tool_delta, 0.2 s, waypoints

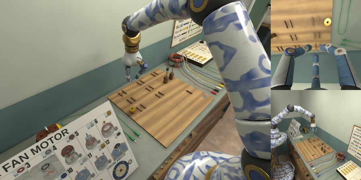R -13 447 616, 0 100 7, -99 1 -13, 28, tips 0 -22 147, 19 11 146, -19 11 147. Base. Camera 632, 0 65 76, 100 0 0

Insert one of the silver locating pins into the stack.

R469448503499497474499t500501500i500500500m500500500 B500500500
